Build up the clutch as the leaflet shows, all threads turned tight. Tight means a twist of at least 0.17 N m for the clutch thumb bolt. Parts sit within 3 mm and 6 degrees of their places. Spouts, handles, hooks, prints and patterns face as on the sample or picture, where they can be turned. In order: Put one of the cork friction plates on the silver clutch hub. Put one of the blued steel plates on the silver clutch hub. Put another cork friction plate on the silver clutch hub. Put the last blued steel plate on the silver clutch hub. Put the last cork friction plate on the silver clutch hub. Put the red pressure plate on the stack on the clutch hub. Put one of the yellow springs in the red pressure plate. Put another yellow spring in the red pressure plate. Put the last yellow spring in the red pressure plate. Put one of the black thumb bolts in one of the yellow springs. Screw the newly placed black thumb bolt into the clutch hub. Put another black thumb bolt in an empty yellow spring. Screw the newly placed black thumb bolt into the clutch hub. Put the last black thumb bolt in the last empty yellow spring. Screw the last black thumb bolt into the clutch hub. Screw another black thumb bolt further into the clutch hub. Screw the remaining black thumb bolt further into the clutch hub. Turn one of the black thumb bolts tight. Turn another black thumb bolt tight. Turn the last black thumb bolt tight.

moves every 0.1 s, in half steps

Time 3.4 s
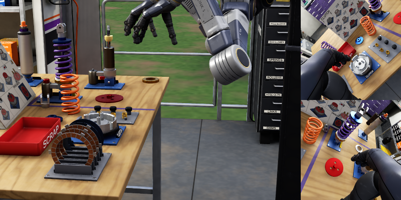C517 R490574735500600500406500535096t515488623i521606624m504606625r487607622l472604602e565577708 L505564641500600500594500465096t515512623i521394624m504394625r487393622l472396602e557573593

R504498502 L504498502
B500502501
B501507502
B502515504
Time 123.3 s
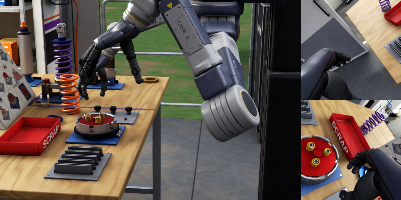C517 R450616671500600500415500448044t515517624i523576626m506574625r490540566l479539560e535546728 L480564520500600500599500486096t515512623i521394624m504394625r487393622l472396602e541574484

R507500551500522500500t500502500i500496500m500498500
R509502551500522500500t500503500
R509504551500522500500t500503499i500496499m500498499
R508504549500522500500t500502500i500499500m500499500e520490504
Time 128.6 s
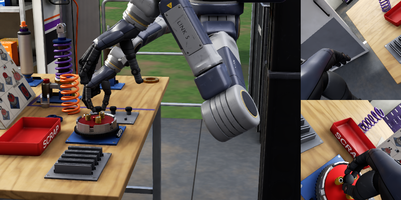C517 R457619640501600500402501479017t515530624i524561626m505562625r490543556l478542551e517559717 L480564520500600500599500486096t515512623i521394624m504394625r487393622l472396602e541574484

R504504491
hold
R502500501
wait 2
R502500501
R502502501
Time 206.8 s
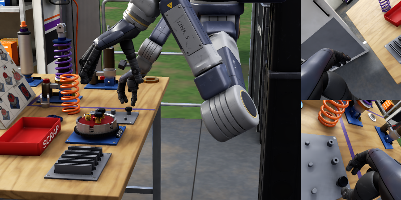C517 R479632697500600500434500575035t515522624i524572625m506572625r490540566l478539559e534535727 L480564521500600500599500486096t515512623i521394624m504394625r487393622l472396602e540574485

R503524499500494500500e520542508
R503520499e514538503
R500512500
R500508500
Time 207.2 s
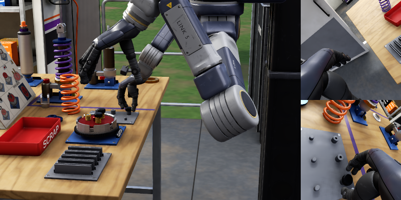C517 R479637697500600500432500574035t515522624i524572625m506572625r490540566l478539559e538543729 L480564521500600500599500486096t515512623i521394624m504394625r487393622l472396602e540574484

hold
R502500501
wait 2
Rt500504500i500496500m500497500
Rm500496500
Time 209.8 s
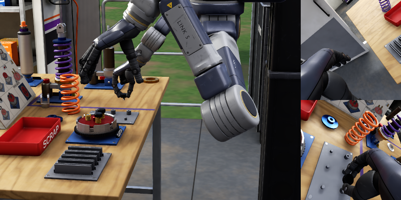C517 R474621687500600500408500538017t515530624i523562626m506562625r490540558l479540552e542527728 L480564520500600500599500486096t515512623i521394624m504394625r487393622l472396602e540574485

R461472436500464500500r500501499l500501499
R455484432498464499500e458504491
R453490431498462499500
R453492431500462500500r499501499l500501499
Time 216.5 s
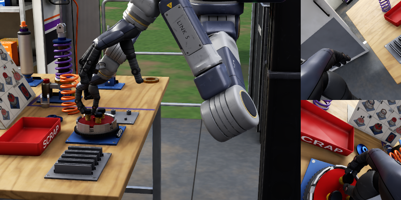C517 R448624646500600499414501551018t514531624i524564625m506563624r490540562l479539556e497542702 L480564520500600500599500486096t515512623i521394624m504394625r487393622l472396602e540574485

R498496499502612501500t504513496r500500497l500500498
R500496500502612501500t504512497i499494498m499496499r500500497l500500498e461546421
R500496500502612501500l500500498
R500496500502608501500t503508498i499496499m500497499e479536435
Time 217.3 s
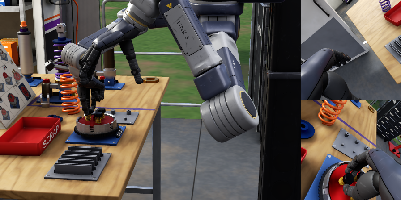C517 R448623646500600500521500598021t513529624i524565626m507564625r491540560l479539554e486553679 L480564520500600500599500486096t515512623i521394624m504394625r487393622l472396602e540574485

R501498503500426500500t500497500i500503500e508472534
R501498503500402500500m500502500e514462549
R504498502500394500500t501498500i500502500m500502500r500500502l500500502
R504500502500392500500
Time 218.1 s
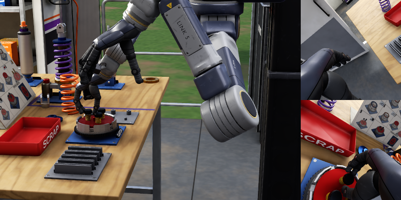C517 R448623646500600500404500527029t515525624i524569625m507568625r491540563l478539557e499537705 L480564520500600500599500486096t515512623i521394624m504394625r487393622l472396602e540574485

R501498503498414499500t500504500i500496500m500496500e545456542
R499498502497444501500i500496500
R499498502497492501500t500503500i500496500m500497500
R500498500500538500500i499499500m500499500l501500500e485522489
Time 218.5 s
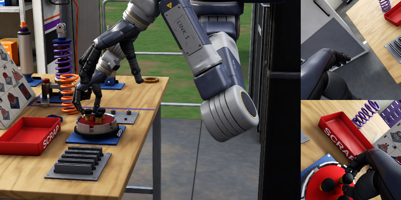C517 R448623647500600500401500486021t515529624i524565625m507564625r490540566l478539560e506532711 L480564520500600500599500486096t515512623i521394624m504394625r487393622l472396602e540574484

R501500498500574500500t501510497i499495498m499496498r500501498l501500498e462538467
R501500498499598502500t502518494i498491497m499492497r500500497
R501498498499610502500t503520493i499491497m499492496l501500497e443554433
R500498500502612501500t504521493i498490497m500492497r500500497e442544420
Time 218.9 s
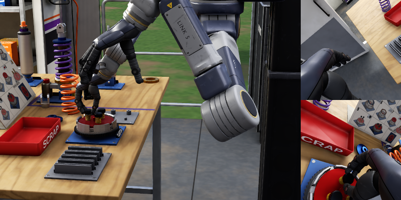C517 R448623646500600499414501551017t514531623i524564625m506562624r490540564l479539558e496542701 L480564520500600500599500486096t515512623i521394624m504394625r487393622l472396602e541574485

R498498499502610501500t505523491i498489496m500491496r500500497l501500497
R498496499502610501500t505522492m500492497e463544426
R499496502500612500500i498488497m500491497r500500497l500500498
R499496502500608500500t504516495i499491498m500493498e478536437
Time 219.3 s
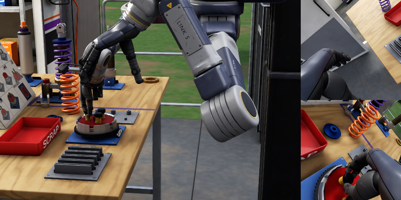C517 R448624646500600499480501598016t513531623i523564625m506562624r490540561l479539555e488552686 L480564520500600500599500486096t515512623i521394624m504394625r487393622l472396602e540574485

R499498502502588501500t501506498i500497499m500498499r500501500l501500500
R499498502502560501500t500499500i500501500m500501500r500500502l500500501e488504465
R499498502500512500500t500498500i500502500m500502500e495482491
R501498503500464500500t500497500i499503500m500503500l500500501
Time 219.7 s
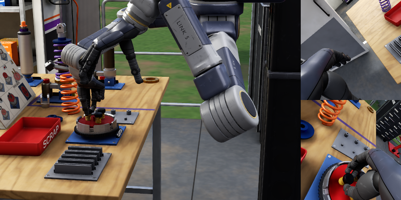C517 R448624646500600500521500598020t513529623i524565625m506564624r490540561l479539555e486553679 L480564520500600500599500486096t515512623i521394624m504394625r487393622l472396602e540574485

R501498503498426499500e507466535
R501498503498402499500i500501500
R503498503500392500500
R504500502500392500500t501499500m500501500r500500502l500500501
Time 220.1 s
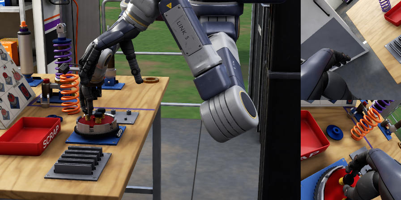C517 R448623646500600500455500589024t513527623i524567625m506566624r490540562l479539556e489546689 L480564520500600500599500486096t515512623i521394624m504394625r487393622l472396602e540574484

R504500502498392499500e541462573
R504500502498392499500
R503498503500392500500t501499501i500501500m500501501r500500502l500500502e555454570
R503498503500394500500t502502501i500497500m500498501r500501503l501500503
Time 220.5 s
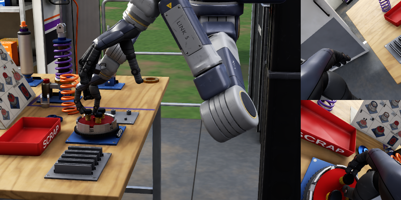C517 R448623646501600501404500527025t514526623i524567625m506567625r490539564l478539557e499537705 L480564520500600500599500486096t515512623i521394624m504394625r487393622l472396602e540574485

R501500503497414501500t501503501i500496500m500497501e545458542
R499500502497440501500t501504500m500496500
R499498502498468499500t501505499i499498499m500498499r500500499
Rt501514496i499494498m500495497r500500497l500500498
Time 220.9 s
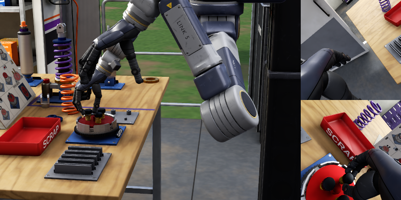C517 R448624647500600500402500479020t515529624i524565625m506564625r490540566l479539559e506529711 L480564520500600500599500486096t515512623i521394624m504394625r487393622l472396602e540574485

Rt501509497i499496498m500497498
R500496500499500502500t501511497i499494498m500496498r500500497l500500497
R500496500t501511496i499493498m500495498r500500497
Rt501513496r500500497l501501498
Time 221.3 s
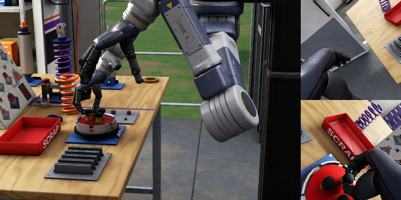C517 R448624647500600500402500478017t515531623i523565625m506563624r490540562l479540556e506530711 L480564520500600500599500486096t515512623i521394624m504394625r487393622l472396602e540574485

Rr500500497l501501498
Rt501515496i499491498m500493498r500500497l500501498
R500496500500514500500l500500498
R502498501500536500500m500494498r500501497l500500498e488522493
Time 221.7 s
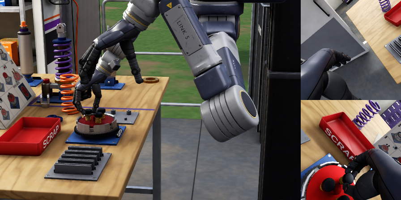C517 R448623646500600500401500486017t515531624i524563625m506562625r491540559l479540554e506531711 L480564520500600500599500486096t515512623i521394624m504394625r487393622l472396602e540574485

R503498499500562500500t501513496i499493498m500495498l500501498
R501498498500588500500t502511497i499495499m500496499l500501498e455546458
R500498500500604500500t502510497m500497499r499501499
R500498500502610501500i499496499r499501499e442546426
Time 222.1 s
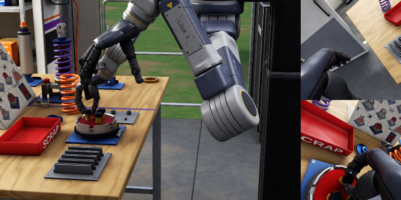C517 R448624646500600499414501551017t514530624i524563625m506563625r490541557l478541552e498540703 L480564520500600500599500486096t515512623i521394624m504394625r487393622l472396602e540574485

R500498500502610501500
R500496500502610501500t503509498i499497499r500502499e457542422
R500498500502610501500t503508498m500498499
R500498500500610500500e476544432
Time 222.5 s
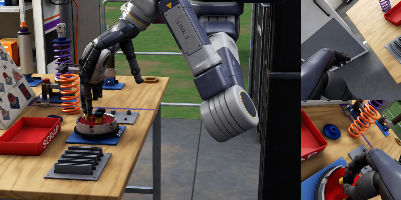C517 R448624646500600500480500598018t513530624i524563625m506563625r490543556l478541551e488550687 L480564520500600500599500486096t515512623i521394624m504394625r487393622l472396602e540574484

R502498501500598500500t502504499i500499499m500499499r499500500
R502498501500576500500t500499500i500499500m500499500r500499500e487516458
Rt500498500i500501500m500501500e489488478
R502498501500486500500t500497500i500502500m500502500
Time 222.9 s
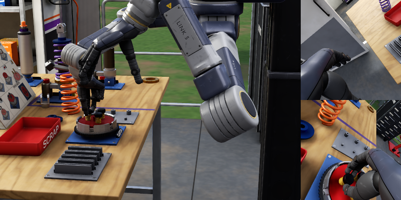C517 R447623646500600500522500597021t513529624i524565625m506565625r490542556l478541551e486554679 L479564520500600500599500486096t515512623i521394624m504394625r487393622l472396602e540574485

R502498501500442500500t500496500i500504500m500503500e503472523
R503500503500410500500t500497500
R503500503500394500500m500502500r500500501e518460555
R503500503498392499500t501499500i500501500m500502500r500498503l501498502
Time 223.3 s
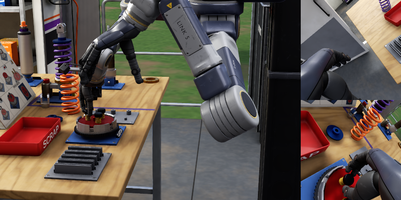C517 R448623646500600500455500589027t513526624i524568625m506567625r490542556l478541551e488547687 L480564520500600500599500486096t515512623i521394624m504394625r487393622l472396602e540574485

R503500503499392497500r500498506l501498506
R504500502500390500500r500499504
R502498501500390500500r500500503e555456577
R504498502498392499500r500500502l500500502e556448564
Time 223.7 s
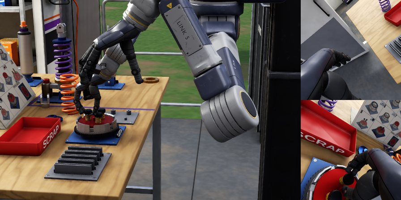C517 R448624646501600500404501526028t514525624i524568625m506569625r490540562l479539557e498538703 L480564520500600500599500486096t515512623i521394624m504394625r487393622l472396602e540574485

R503498503498404499500t501504500i500495500m500495500r500500505l500500503
R501498503499426502500e534458529
R499498502m500495500
R499498502497516501500t500500501i500499500m500499500
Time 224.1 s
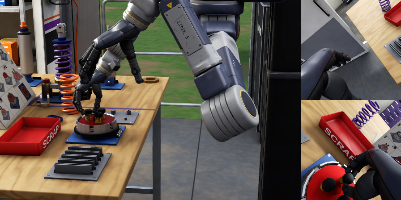C517 R448623647500600501401500486021t515529624i524565626m506564626r490540566l479539560e505530710 L480564520500600500599500486096t515512623i521394624m504394625r487393622l472396602e540574485

R500498500498560499500t501505499i499496499m500497499r500500499l500500499
R501498498500590500500t502515496i498492498m500493497r500500497l500500497e456548460
R501500498500606500500t502521492i498488496m500490495e443548438
R500498500502610501500t502517494i499490497m500491496r500500497l501500497e442546426
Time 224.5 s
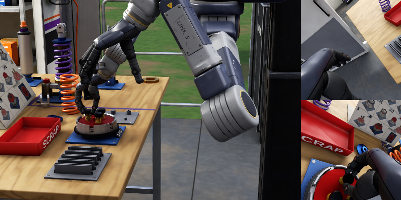C517 R448624646501600499414501551017t515531623i524563625m506563625r490540563l479539557e497540703 L480564520500600500599500486096t515512623i521394624m504394625r487393622l472396602e540574485

R500498500502612501500i499490497r500500497l501501498
R500498500502612501500t502516495m499492497l501501498e457546422
R500496500502612501500t503515496i498492498r500500497l500500498
R500496500502612501500t503514496i498493498m499493498r500500497l500500498e476544432
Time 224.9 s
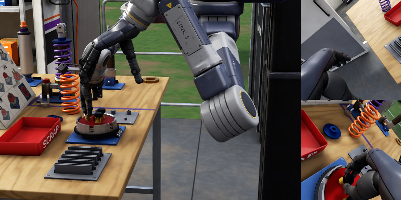C517 R448624646500600500480500598017t514531624i524562625m506562625r490540560l479540555e488550687 L480564520500600500599500486096t515512623i521394624m504394625r487393622l472396602e540574485

R502498501500598500500t502507498i499497499m500496499r500500499l500500499
R502498501500576500500t501500500i501500500m501500500r500500502l500500501e490520461
Rt500498500i501501500m501501500r500500502
R502498501500486500500t500498500i500502500m500503500
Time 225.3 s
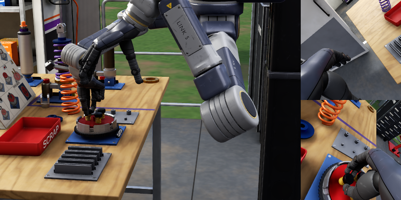C517 R448624646500600500522500597020t514529624i525564626m507564625r491540561l479540555e486555679 L480564520500600500599500486096t515512623i521394624m504394625r487393622l472396602e540574485

R502498501500442500500t500497500i500503500m500503500
R501498503500410500500m500503499e510468543
R503498503500394500500
R504500502500392500500i500502500r500500501l501500501e526456567
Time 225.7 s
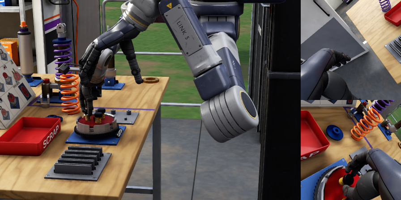C517 R448623646500600500455500589025t514527624i524567626m506567624r491540561l479540555e489549688 L480564520500600500599500486096t515512623i521394624m504394625r487393622l472396602e540574484

R504500502498392499500t501499501m500501501r500500502l500500502
R503500503498392499500i499502500m500501501l500499503e547456575
R503500503500392500500r500500502e551450571
R504500502500392500500t501499500r499500502l500500502
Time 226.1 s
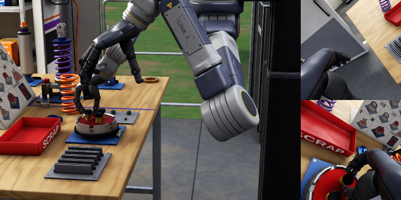C517 R448624646501600501404500527028t514526625i524569626m506568625r491540564l479539558e498539703 L480564520500600500599500486096t515512623i521394624m504394625r487393622l472396602e541574485

R504500502498404499500t501502500i500499500m500499500r499500503l500500502e550452551
R501498503497426501500t501510498i500495499m500496499r500500501l501500500
Rt500504500i500496500m500497500r500500501l501500501
R497498501497514501500t500506498i500497499m500497499
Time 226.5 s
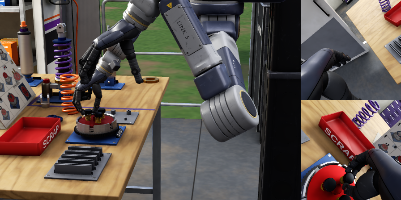C517 R448624646500600500401500486021t515530624i524566625m507566625r490540565l479539559e506531711 L480564520500600500599500486096t515512623i521394624m504394625r487393622l472396602e540574485

R500498500500558500500t501515495i499492498m499493497r500500498l500500498e475536481
R500498500500590500500t503527490i498488496m499488495r500500497e454548455
R498498499499606502500t504527489i498487496m499488495e443550438
R498498499502612501500t505527489i498487495m500488495r500500497l501500497
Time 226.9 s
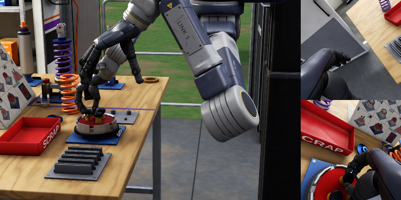C517 R448624646500600499414501551016t514532623i524564625m506563624r490540563l479539557e498540703 L480564520500600500599500486096t515512623i521394624m504394625r487393622l472396602e540574485

R497498501502612501500t505526490i498487496m500489496r500500497e448552420
R497496501502612501500t505524491i498488496m500490496e457542422
R499496502502612501500t505522492i498490497m500491497r500500497l500500498
R499498502502612501500t505519494i499492498m500493498l500500498e477542434
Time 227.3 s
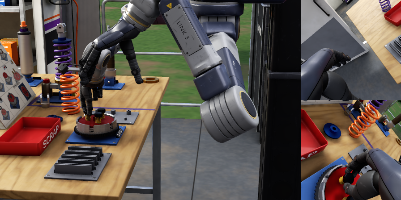C517 R448624646500600499480501598016t513532623i524564625m506563624r490540559l479539554e489551687 L480564520500600500599500486096t515512623i521394624m504394625r487393622l472396602e540574484

R499498502502598501500t502510498i499496499m500496499r500500499l500500499
R501498503502576501500t499500500i500499500m500499500r500500501l500500501e489516459
Rt500498500i500501500m500501500e491492479
R501498503500488500500t500498499i500503499m500502499e497476503
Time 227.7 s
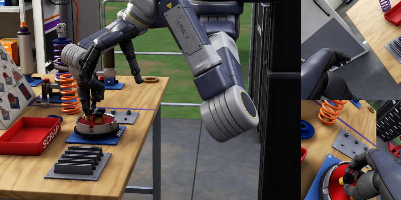C517 R448624646500600500522500598020t512529624i524565625m506564625r490540560l479539555e486554679 L479564520500600500599500486096t515512623i521394624m504394625r487393622l472396602e540574485

R501498503500442500500t501497499i500504499m500504499r500500501
R503498503500412500500t501498500i500503500e510464543
R504498502498396499500i500500501m500502500
R504500502498392499500t500498500r500500501l501500501
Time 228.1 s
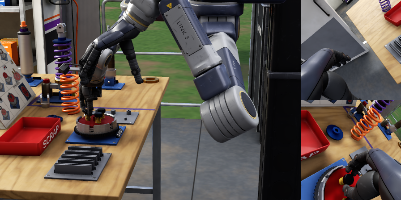C517 R448624646500600500455500589025t513527624i524568625m506568624r491540561l479539555e488547687 L480564520500600500599500486096t515512623i521394624m504394625r487393622l472396602e540574484

R503500503500392500500t501498500i500500501r500500502l500500502
R503500503500392500500i500501500m500501501e547462575
R504500502498390499500t501499501r500500502l500500502e553454571
R504500502498390499500t501499501i500501500r500500502
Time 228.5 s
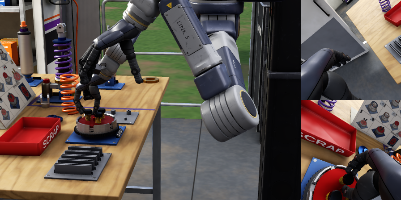C517 R448624646501600500404501526028t514525624i524568625m506569625r491540563l479539557e498539703 L480564520500600500599500486096t515512623i521394624m504394625r487393622l472396602e541574485

R501498503500404500500t501503500i500495500m500496500r499501503l500500503e550454551
R501498503499426502500t501505500i500495500
R499498502497454501500m500495500
R500498500498482499500i499498499m500500499r500500501
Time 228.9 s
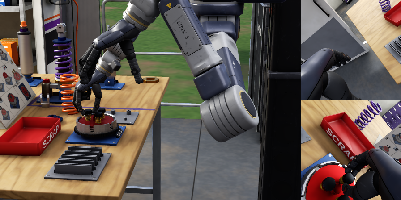C517 R448624647500600500402500479021t515529624i524565626m506565625r490540566l478539560e506531711 L480564520500600500599500486096t515512623i521394624m504394625r487393622l472396602e540574485

R500498500t501510497i499494498m500497498r500500498l501500498
Rt501513496i499493498m500495498r500500497
R502498501499500502500t501510497i499494498m500496499l501501497
Rt501512496i499493498m500495499r500500497l501500497
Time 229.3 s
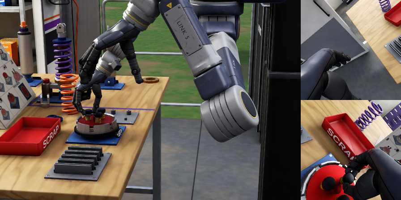C517 R448624646500600500402500478018t515531624i524564625m506564624r490540563l479540557e506530711 L480564520500600500599500486096t515512623i521394624m504394625r487393622l472396602e540574485

Rt501513496i498492498m500495498r500500497l501500498
R500498500500512500500t501514496i499490498m500493498l500500498e493502495
R500498500500534500500r500501497l500500498
R502498501500562500500i499492498m500494498l500500498e475540481
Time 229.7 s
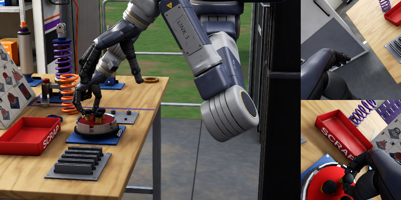C517 R448624646500600500400500496017t515531624i524563625m507563624r490541560l479540554e505533710 L480564520500600500599500486096t515512623i521394624m504394625r487393622l472396602e540574485

R502498501500590500500t502512497i498494498m499496499r500501497l500501498e455544458
R500498500500606500500t502511497l500501498
R500498500502610501500t502509498i499495499m500497499r500501498l500501498e444552427
R502498501502610501500m500498499l500501498e449546423
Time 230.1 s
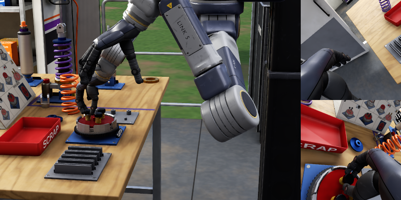C517 R448624646500600500427500568018t514530624i524563626m506563625r490542557l478541552e495543699 L480564520500600500599500486096t515512623i521394624m504394625r487393622l472396602e541574485

R502498501502610501500r500501499e458540424
R500498500500610500500t502509498i499496499r500501499
R500498500500610500500t502507498i499497498m500498499e477544434
R502498501500596500500t501503499i500498499m500499499
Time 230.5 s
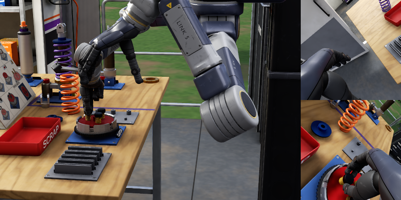C517 R448624646500600500500500600018t514530624i524564625m506564625r490543556l478542551e487553684 L480564520500600500599500486096t515512623i521394624m504394625r487393622l472396602e540574485

R502498501500574500500t501500500i500499500m500499500r500499500e487516458
Rt500498500i500501500m500501500e489488478
R502498501500486500500t500497500i500502500m500502500
R501498503500442500500t500496500i500504500m500504500e503472523
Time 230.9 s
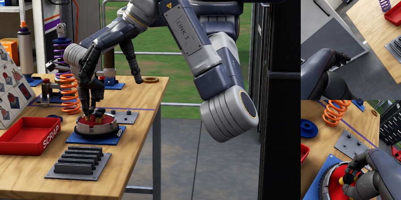C517 R448624646500600500512500599023t514528624i524565626m506565625r490542556l478542551e486553679 L480564520500600500599500486096t515512623i521394624m504394625r487393622l472396602e540574485

R503500503500410500500
R503500503500396500500i500504500m500502500r500499502l500499501e517456554
R504500502498392499500t501499500i500502500r500499506l500499503e528462568
R503498503498392499500l501498506
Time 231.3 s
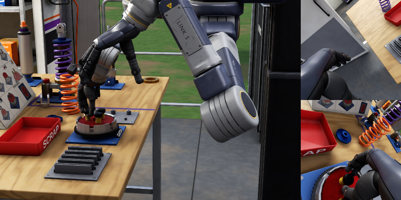C517 R448624646500600500438501578028t514525624i524569626m506568625r490540560l478541553e490545691 L480564520500600500599500486096t515512623i521394624m504394625r487393622l472396602e540574484

R502498501500392500500m500501500
R502500501500390500500r500500502l501499502e551454571
R503500503498390499500r500500502l500500502
R503498503498404499500t500504500i499494499m500496500r500500504l500500503e553454554
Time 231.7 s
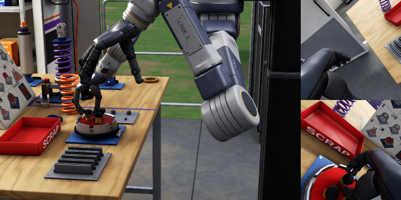C517 R448624646501600500400501507029t515525624i524569626m506569625r490540563l479539557e501536707 L480564520500600500599500486096t515512623i521394624m504394625r487393622l472396602e541574485

R501498503499426502500e532458526
R499498502499466502500i500495500
R499498502498516499500t500501500i500499500m500501500
R500500500498558499500t501509498i499495499m500497499r500500498l501500499
